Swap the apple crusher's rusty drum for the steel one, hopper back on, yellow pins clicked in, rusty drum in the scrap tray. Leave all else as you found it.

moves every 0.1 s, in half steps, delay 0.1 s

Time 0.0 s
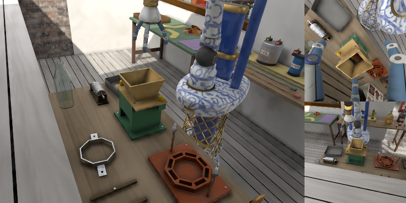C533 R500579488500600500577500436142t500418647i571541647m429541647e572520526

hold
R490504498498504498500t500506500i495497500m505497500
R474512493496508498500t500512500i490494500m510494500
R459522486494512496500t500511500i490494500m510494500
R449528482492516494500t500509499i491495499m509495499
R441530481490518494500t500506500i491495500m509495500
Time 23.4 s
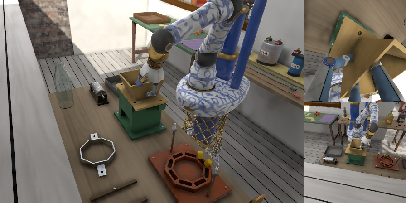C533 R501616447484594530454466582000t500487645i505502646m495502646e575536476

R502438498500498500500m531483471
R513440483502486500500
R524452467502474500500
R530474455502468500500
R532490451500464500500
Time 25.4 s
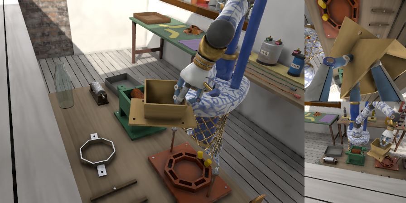C533 R528601403467594499406467495000t500487645i505503646m495503646e582535478

R532498451498462500500
R532502451498464500500
R532510451500464500500t500525484
R528536455500468500500
R522562467498474500500e511514480
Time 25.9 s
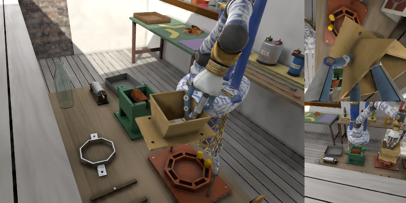C533 R537603390470595489412468464000t500487645i505503646m495503646e582538474

R513584481
R506596492498496502500
R500598500
R500588502
R500566502i468483470
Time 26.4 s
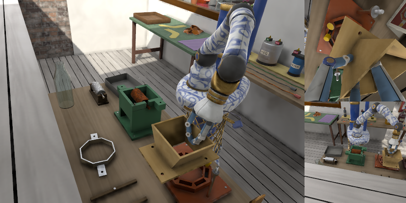C533 R540625385471594485417467454000t500487645i505503646m495503646e585543468

R500544502
R500520502
R500506502
hold
hold
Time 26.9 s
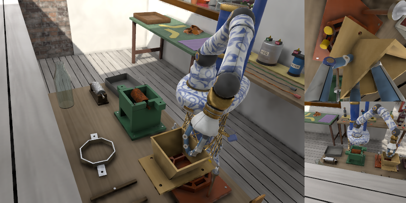C533 R540636385471594485417467454000t500487645i505503646m495503646e585545466

hold
hold
R500496500
hold
hold
Rm531484472
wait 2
R500514500
R502530500500500500500
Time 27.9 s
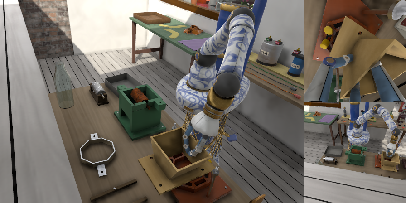C533 R540636385471594485417467454000t500487645i505503646m495503646e585545466

R502538500500498498500i469482470m531482470
R502532500
R500526500
R500522500500500500500t500520488i475486479m525486479
R500512502t500507496i491495494m509495494
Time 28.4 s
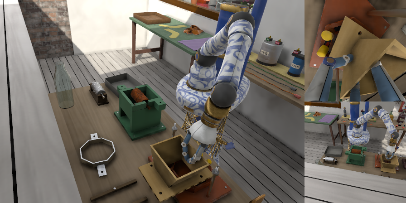C533 R541645385472595485417468453000t500487645i505503646m495503646e585548463

Rt500499500i501500500m499500500
Rt500499500i501500500m499500500
Rt500499500i501500500m499500500
Rt500499499i501501499m499501499
Rt500495500i506503500m494503500
Rt500487500i513507500m487507500
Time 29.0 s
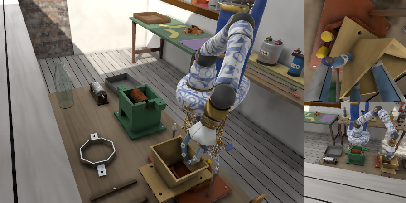C533 R541646385472595485417468453006t500484646i507504647m493504646e585549462

Rt500488501
Rt500494501i509505500m491505500
Rt500501500
Rt500504500
hold
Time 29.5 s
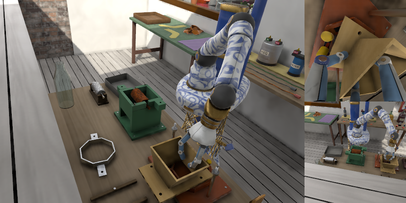C533 R541646385472595485417468453033t500472646i520511646m480511646e585549462

hold
hold
R498482498
R496458498
R496432500
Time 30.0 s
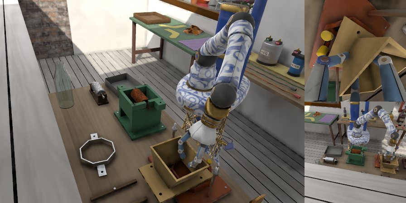C533 R540643385472595485417468453032t500476646i521512646m479512646e585548463

R496414504t500497500i503502500m497502500
R487410523t500491500i508505500m492505500
R474416547t500486500i513507500m488507500
R461430568500502498500t500483500i515509500m485509500
R450448580t500486500i513507500m487507500
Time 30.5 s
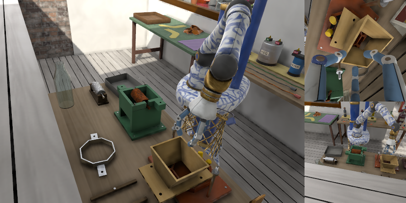C533 R536622391472595484417468453053t500465646i530517646m470517646e583539472

R442462585502500496500i508505500
R438472585504500496500
R434478587504500496500m498501500
R434480587504500494500
R434478587504500494500
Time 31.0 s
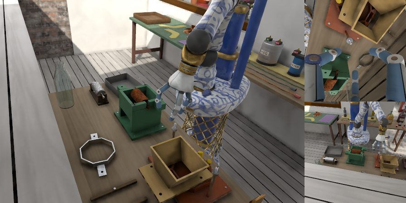C533 R521613414475596486416472453076t500454646i540523646m460523646e576528489

R434478585504500494500
R434480585504500494500
R434482587504500494500
R434486587504502496500
R438492587504502496500
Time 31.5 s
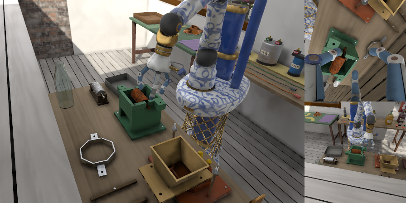C533 R504608437481597488415478452077t500454646i540523646m460523646e569524501

R444508584
R453522576
R465524558
R478518539
R489508520
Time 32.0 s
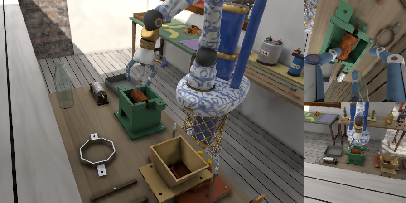C533 R491611456482598490414480453077t500454646i540523646m460523646e566522507

R496502506
hold
R500500500
R500502500
R500512500
R500526500
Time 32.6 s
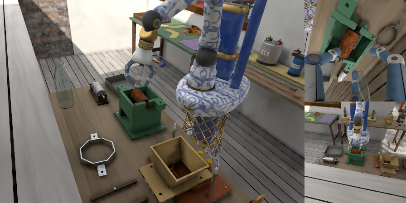C533 R490613458482598490414480453077t500454646i540523646m460523646e565522507

R500542500e499506478
R500550500
R500548498
R500542500
R500536500
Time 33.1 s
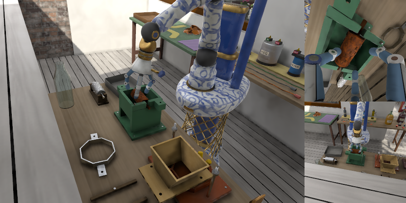C533 R490624458482598490414480453077t500454646i540523646m460523646e564524502

R500528500t500503500i498498500m503499500
R500516500t500500501i496497500m504498500
R500508500m504498500
R498506498500500498500i496498500m504498500
R498508498502500496500t500501499i496498500m504498500
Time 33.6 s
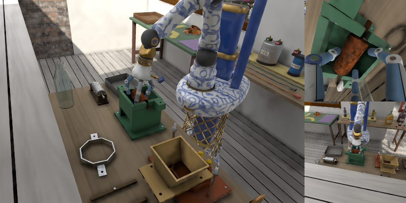C533 R491629458482598490414480453072t500452647i537521646m463521646e563525499

R498510498502500494500t500504499
R498510500502500494500t500508499i493496499m507496499
R496510500502500494500t500511498i490495497m509494497
R496512500502500496500m507495498
R496506498502500498500t500513498i492495498m508495498
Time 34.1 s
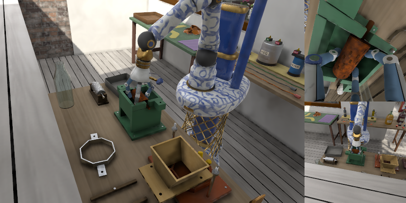C533 R490632458487599493413485452056t500455646i527516645m472516645e560527495

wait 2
Rt500511499i498498500m501498500
Rt500512498i498497499m502497499
R498500500t500519496i489492496m510492496
R500500500t500526493i482488491m518488491
R500500500
